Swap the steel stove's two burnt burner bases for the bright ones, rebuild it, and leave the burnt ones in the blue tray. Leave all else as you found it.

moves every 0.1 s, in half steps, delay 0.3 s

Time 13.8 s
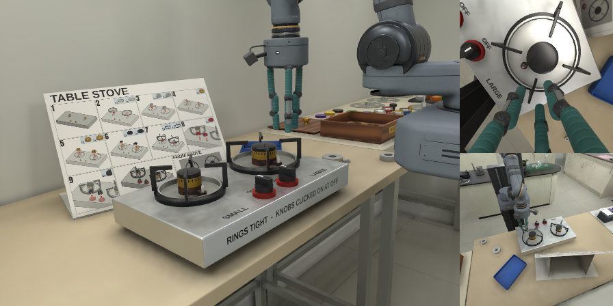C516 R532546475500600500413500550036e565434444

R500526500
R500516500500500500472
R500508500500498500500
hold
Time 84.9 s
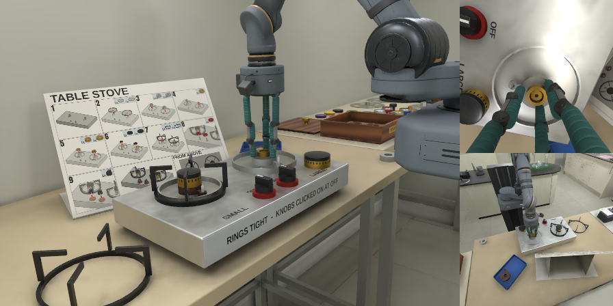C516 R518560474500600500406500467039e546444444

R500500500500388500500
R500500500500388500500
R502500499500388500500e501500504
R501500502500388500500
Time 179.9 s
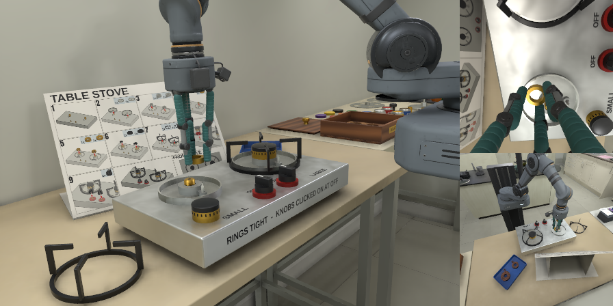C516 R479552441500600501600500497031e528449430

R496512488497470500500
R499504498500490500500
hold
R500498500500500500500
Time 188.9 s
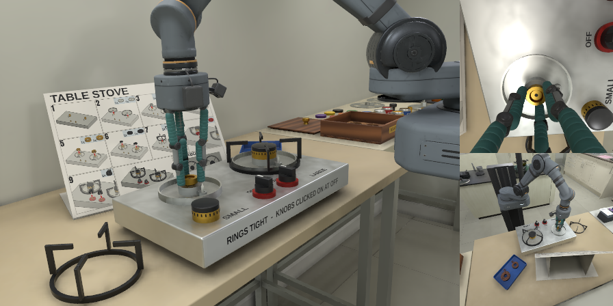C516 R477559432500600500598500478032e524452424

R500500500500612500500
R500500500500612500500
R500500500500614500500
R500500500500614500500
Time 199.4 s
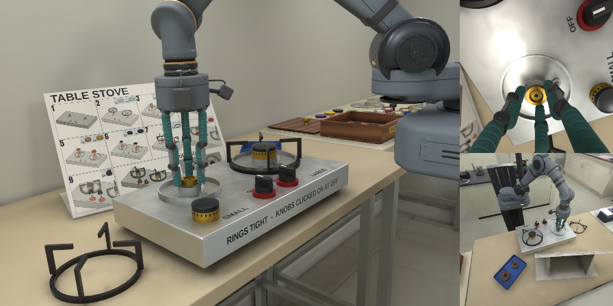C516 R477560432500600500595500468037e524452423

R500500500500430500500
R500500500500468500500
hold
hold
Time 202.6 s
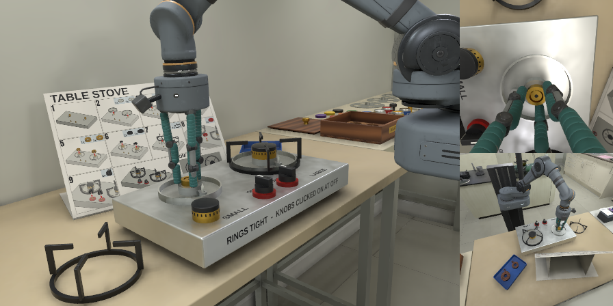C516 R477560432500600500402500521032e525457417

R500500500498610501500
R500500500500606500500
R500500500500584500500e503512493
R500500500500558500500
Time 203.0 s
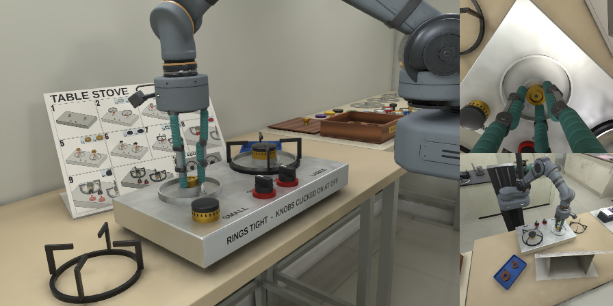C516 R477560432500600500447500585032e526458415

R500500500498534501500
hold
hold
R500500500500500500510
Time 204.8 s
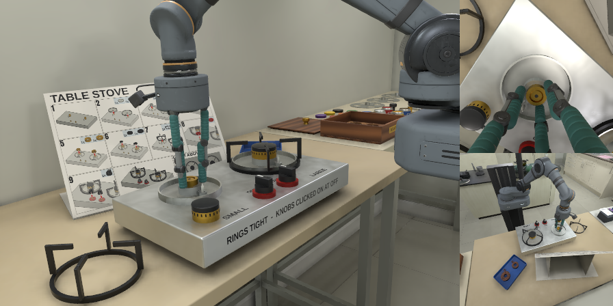C516 R477560432500600500432500573037e526458415

R500500500498430501500
R500500500498470501500
R500500500500492500500
hold
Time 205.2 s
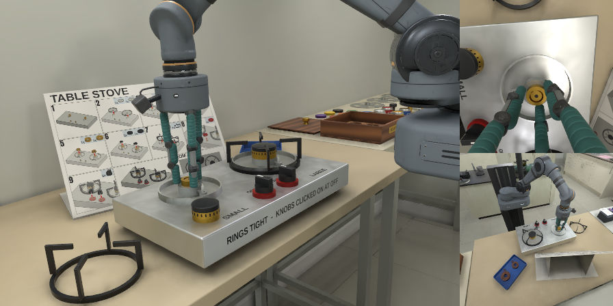C516 R477560432500600500400500504034e525456417

hold
R500500500500540500500e501508492
R500500500500582500500
R500500500500606500500
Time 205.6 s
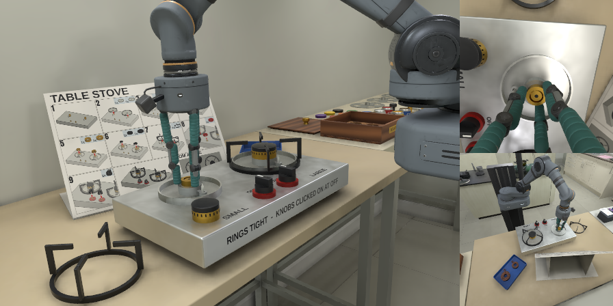C516 R477560432500600500400500498032e525456417

R500500500500616500500
R499500498500622500500
R500500500500616500500
R500500500500618500500
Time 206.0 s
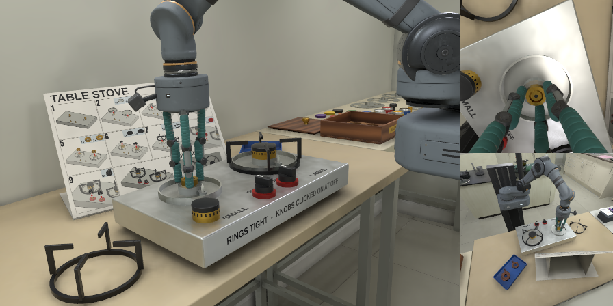C516 R477560432500600500414500552033e525457416

R500500500500618500500
R500500500500592500500
R500500500500556500500
R500500500500534500500
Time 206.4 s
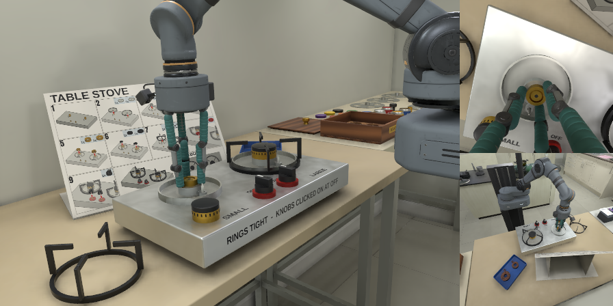C516 R477560432500600500480500598033e526459415

hold
hold
R500496500
R500494500
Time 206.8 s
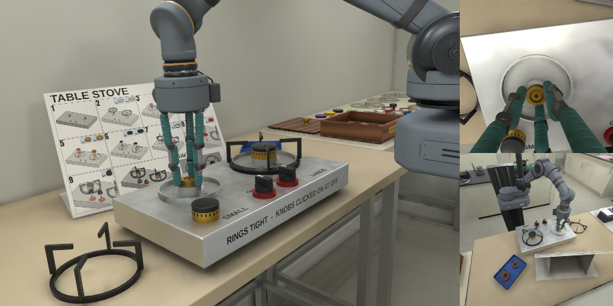C516 R477560432500600500515500599033e526460414

hold
hold
R500494500500498500510
R500494500500498500509
hold
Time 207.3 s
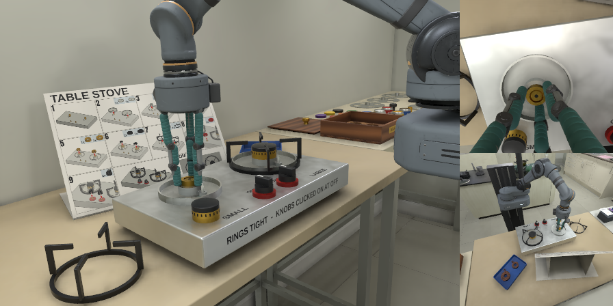C516 R477560432500600500517500599032e527460414

hold
hold
hold
R500500500
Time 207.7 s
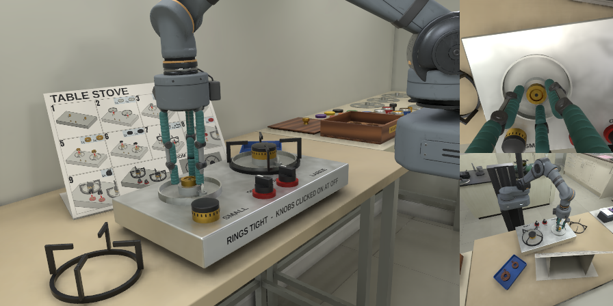C516 R477559432500600501516499599042e527459414

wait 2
R500488500
R502474496500498500528
R507468478498490501500
R516470452499476498500
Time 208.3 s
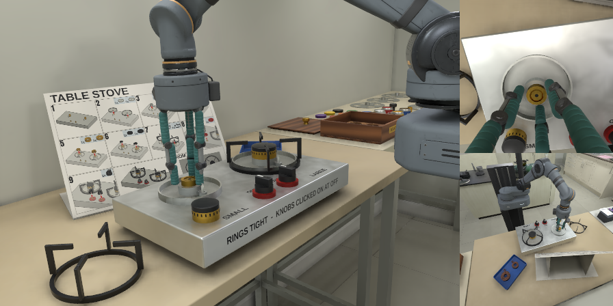C516 R477560432500600501516499599042e526459414

R523480425500454500500e529480451
R530492406500438500500
R534500403500432500500
R531502412502432499500
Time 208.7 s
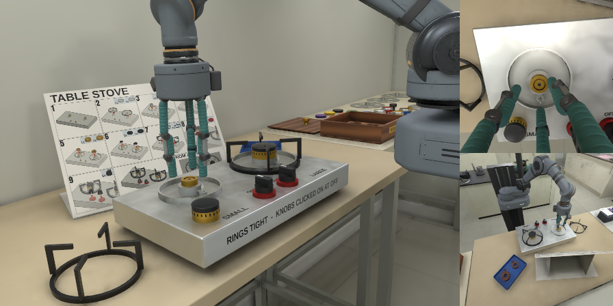C516 R478554427500600500507500600056e529455411

R522508433500440500500
R513510456499454498500
R507508478499476498500
hold
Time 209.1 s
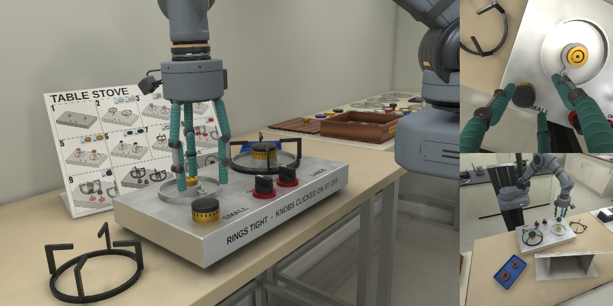C516 R485553408500600500460499592070e536451399

hold
R500500500500500500500
R498502501500500500491
R498516501500502500500
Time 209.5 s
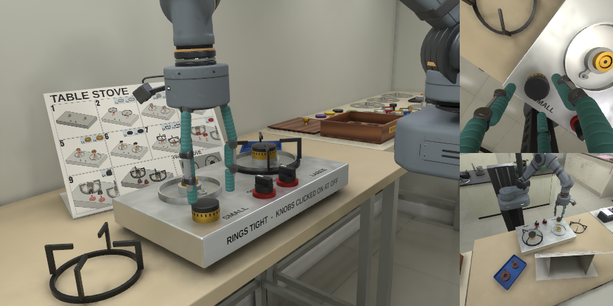C516 R486554402500600500441500581070e537451395

R500532503500504500500
R501542502
R501540502
R500530500
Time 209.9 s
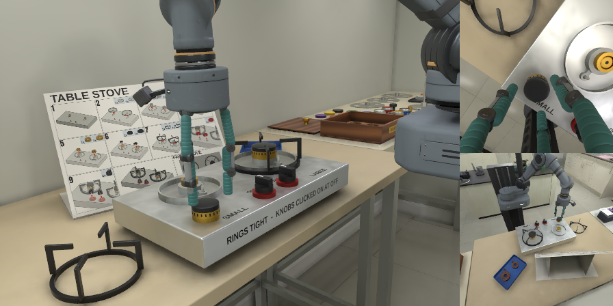C516 R486557402500600500442500581061e536451396

R500520500500500500460
R500508500500500500460
R498502501500498500460
R500500500500498500460
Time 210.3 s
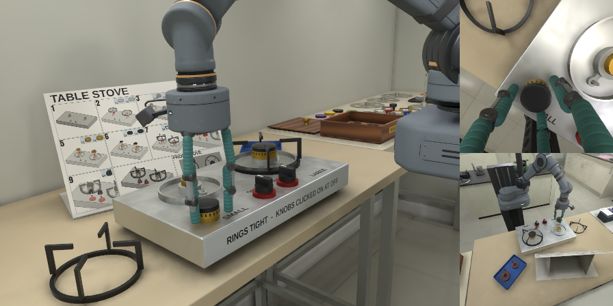C516 R486564402500600500442500582061e533455396

R500500500500498500460
R500500500500498500490
R500500500500498500490
R500500500500500500490
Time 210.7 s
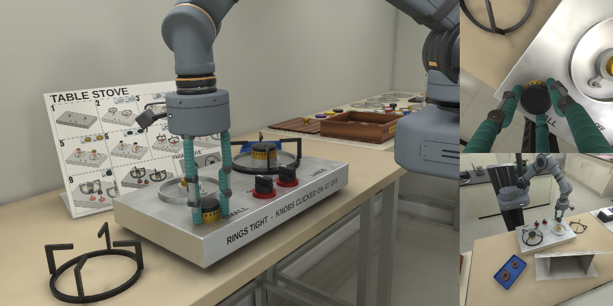C516 R486565402501600500442500581047e533456396

hold
hold
hold
R500486500
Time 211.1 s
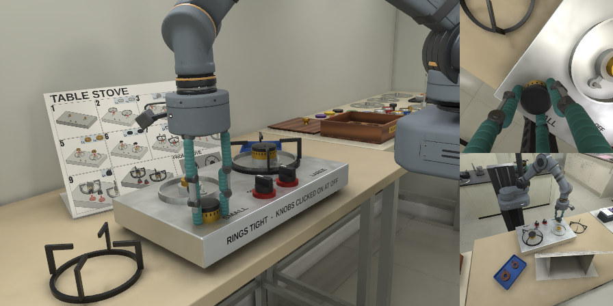C516 R486565402501600500441500581046e533456396

R500472500
R497458507
R494452516
R485454542
R478462567
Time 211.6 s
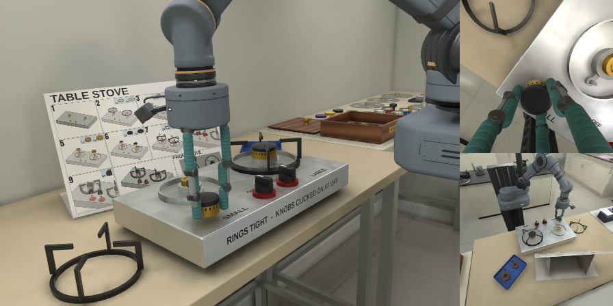C516 R486561402501600500441500581046e534454396

R472474583498500501500
R470486587
R474496582
R476504573
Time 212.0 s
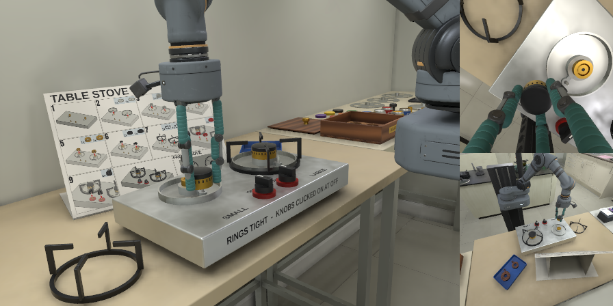C516 R483552412501600500441500581046e534451401

R482510551
R490514531
R496508512
R500502503
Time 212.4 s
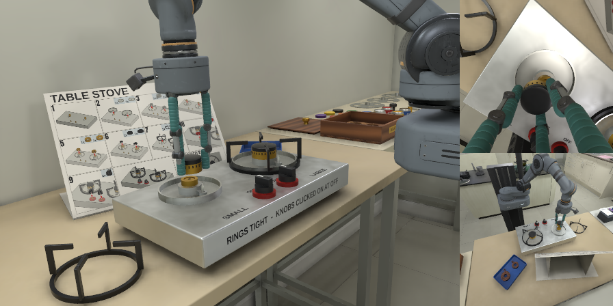C516 R477552429501600500441501581046e529454413

hold
hold
R503508500
R503518500
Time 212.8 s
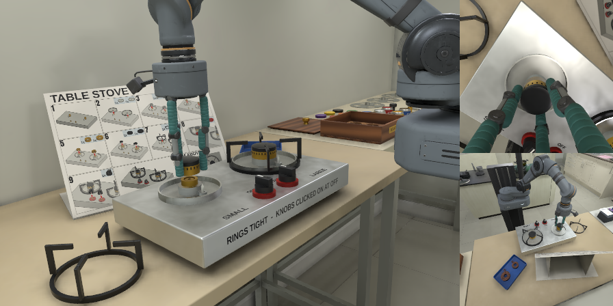C516 R476554432500600500441500581046e527455415

R502524499
R500522500
R500516500
R500510500e499512496
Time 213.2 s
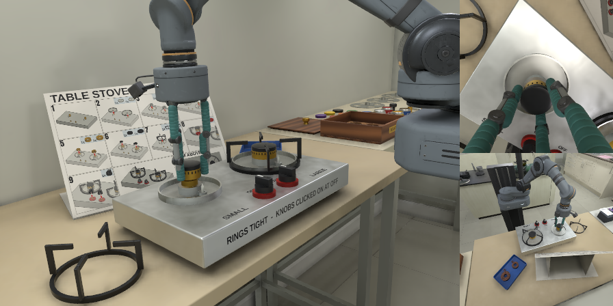C516 R477557432500600500441500581046e527456415

R500504500
hold
hold
R500502500500500500512
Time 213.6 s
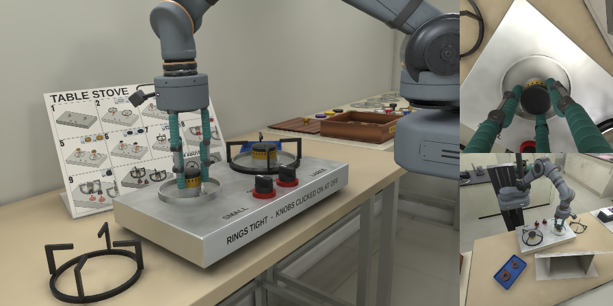C516 R477560432500600500441500581046e526458415

hold
hold
hold
hold
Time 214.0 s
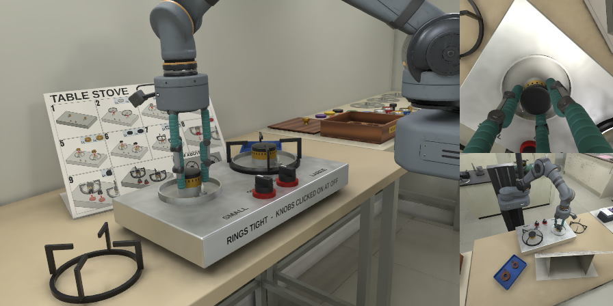C516 R477560432500600500441500581049e526459415

hold
R500488500
R500478500
R500468500
R499462496500500500478
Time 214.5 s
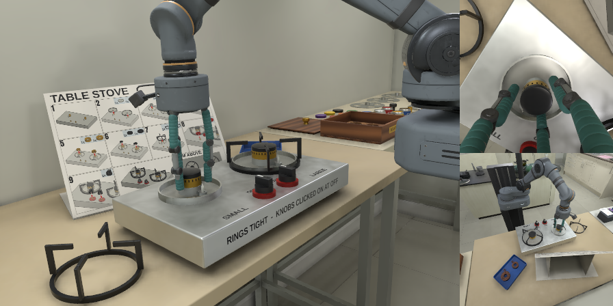C516 R477560432500600500441500581059e526459415

R491462484500496500500
R480466465500492500500
R468478440500486500500
R457494420500480500500
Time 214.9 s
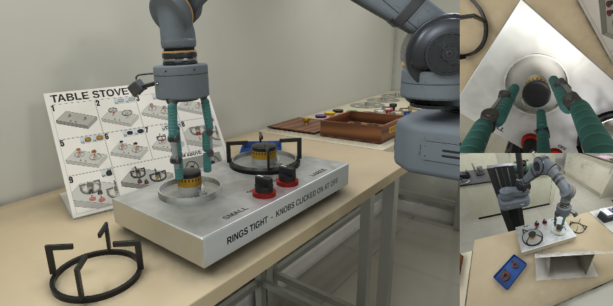C516 R477554432500600500441500581057e528456414

R453510411500478500500
R453522411500478500500
R454532413500478500500
R456540416498478501500
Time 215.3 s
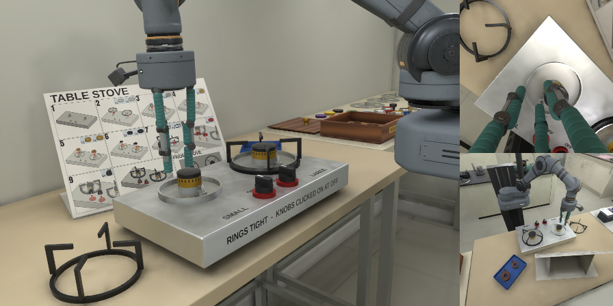C516 R470549420500600500433500575037e525457409

R458542422498478501500
R462540431498478501500
R471536452498480501500
R482530471498486501500
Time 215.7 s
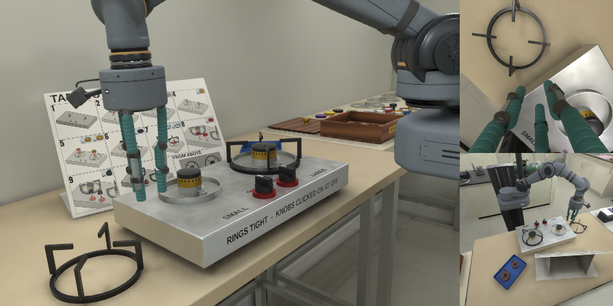C516 R460555401501600501422500563037e517466400

R491516487500492503500
hold
hold
hold
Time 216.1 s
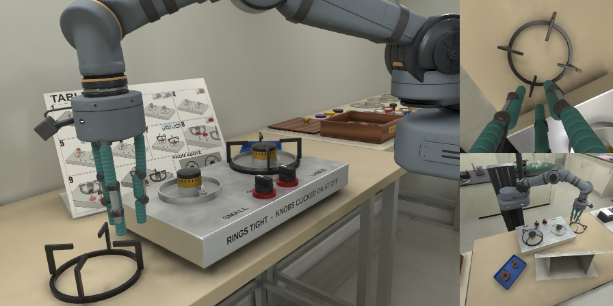C516 R454563390501600500414501551037e511476395

R500514503500502500492
R500528503500504500500
R498534501
R498532501
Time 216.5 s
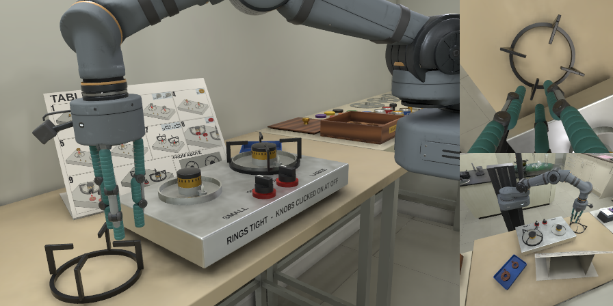C516 R454564390500600500413500550037e511476395

R500524500
R500516500498500501472
hold
R500502500500498500500
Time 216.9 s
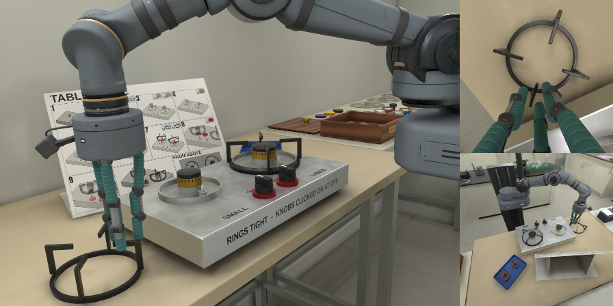C516 R454570390500600500414500551029e510479394

hold
hold
hold
R500486500
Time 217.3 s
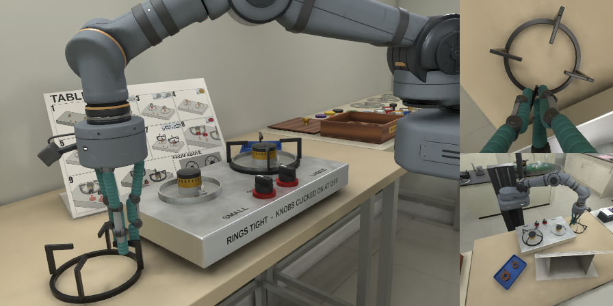C516 R454572390500600500414500551012e510480394

R501468502
R503444505
R508422511
R517406520500498500500
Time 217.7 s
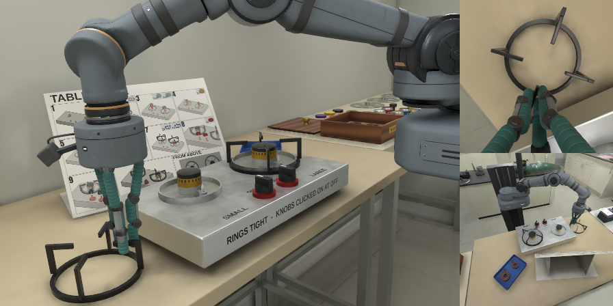C516 R454572390500600500414500550011e510480394

R525400532500498500500
R538410547
R551424562
R560440572e558436528
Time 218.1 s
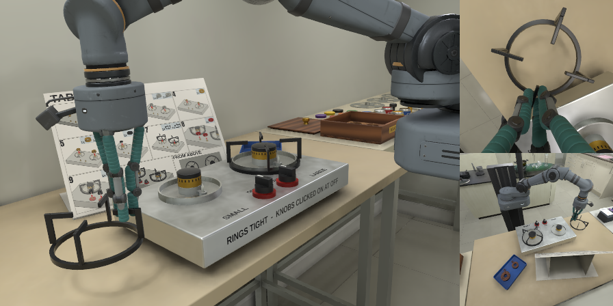C516 R456557392500600500413500550011e513471396

R564452577
R569466581
R570478586
R571490587
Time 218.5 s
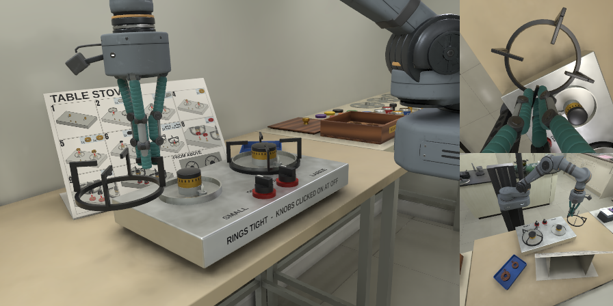C516 R465540404500600500413500550011e524456402

R568504584
R556530566
R540550547
R520552525
